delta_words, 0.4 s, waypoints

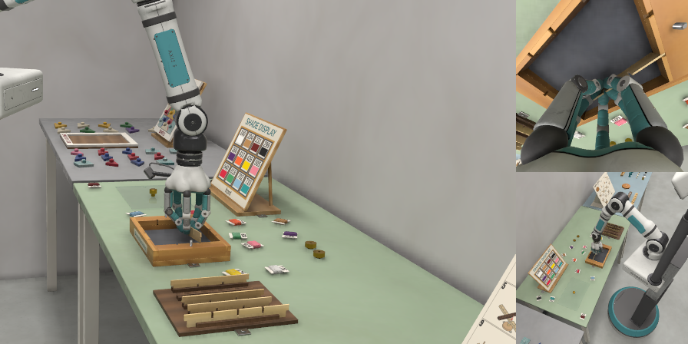R -141 488 1594, -1 100 -1, 93 1 36, 10, tips 0 -8 145, 12 -2 147, 8 13 147, -7 14 147, -10 -1 147. Base. Camera 1394, 1 21 98, 100 -6 0

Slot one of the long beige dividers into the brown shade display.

R down 6 near 1 tipaway 0 close 10t500502499i497503498m498494497r501494498l503504497 B500500500
